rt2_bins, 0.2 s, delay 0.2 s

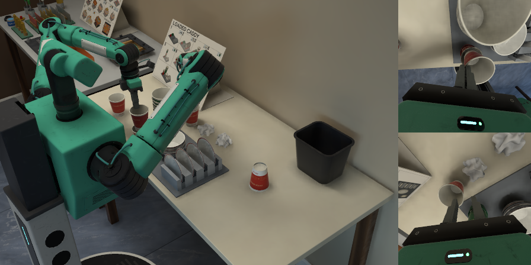R 608 117 130, 6 11 -99, -50 -86 -12, 31. L 397 198 182, -4 -12 -99, -25 -96 13, 2. Camera -394 -1207 1191, 50 64 -59, 77 -64 -5

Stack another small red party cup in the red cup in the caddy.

0 130 130 118 128 128 128 184 128 128 112 128 129 128 255
